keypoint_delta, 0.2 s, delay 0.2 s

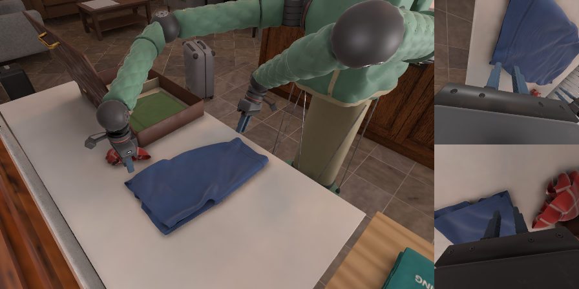R -289 650 608, 0 100 0, -61 0 79, 26. L 104 654 816, -32 90 -30, -54 -44 -72, 24. Base. Camera 736, 1 67 74, 100 -1 0

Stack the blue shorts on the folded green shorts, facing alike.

R529474511500500500499500499 L506467476528517509515508532 B500500500
